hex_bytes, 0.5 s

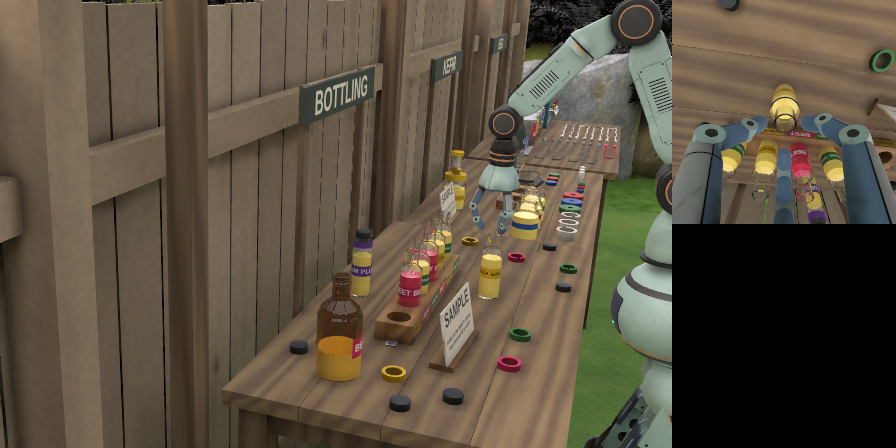R 409 556 1843, 0 100 0, -67 0 -74, 45, tips 0 -30 146, 26 15 146, -26 15 147. Base. Camera 743, 1 30 96, 100 -4 0

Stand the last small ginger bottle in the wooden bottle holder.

8178029B380780C800AF3800800800800800800800800800800800800
